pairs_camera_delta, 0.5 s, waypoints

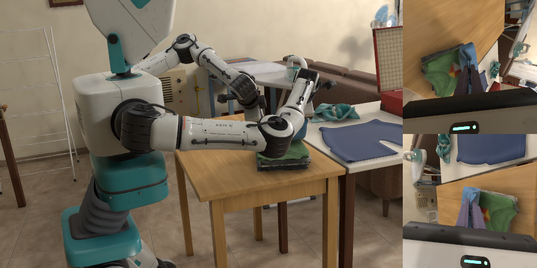R 341 -56 1400, 13 39 91, 5 91 -40, 7. L 208 -45 1405, 33 37 87, -5 -91 40, 7. Base. Camera 582, -9 -95 -31

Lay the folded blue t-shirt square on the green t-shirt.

R: position x=+3 y=+46 z=-15 rotation rx=+0.6 ry=-0.3 rz=-0.4 grip=-2 | L: position x=+2 y=+47 z=-15 rotation rx=+0.8 ry=+0.1 rz=-0.2 grip=-2 | base forward=+0 left=+0 turn_left=+0.0
